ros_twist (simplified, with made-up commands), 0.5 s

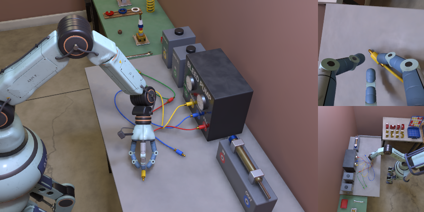R 446 -146 895, -10 -69 -72, 10 71 -70, 25, tips 0 -21 146, 18 10 147, -18 10 147. Base. Camera 363 -894 1931, 13 70 -70, 99 -16 1

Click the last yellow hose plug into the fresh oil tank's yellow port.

twist: {linear: {x: 0.000, y: -0.019, z: -0.051}, angular: {x: 0.00, y: 0.00, z: 0.00}}
gripper: {position: 0.025}
thumb: {thumb_x: 0.000, thumb_y: 0.000, thumb_z: 0.000}
index: {index_x: 0.000, index_y: 0.000, index_z: 0.000}
middle: {middle_x: 0.000, middle_y: 0.000, middle_z: 0.000}
cmd_vel: {linear: {x: 0.000, y: 0.000}, angular: {z: 0.000}}
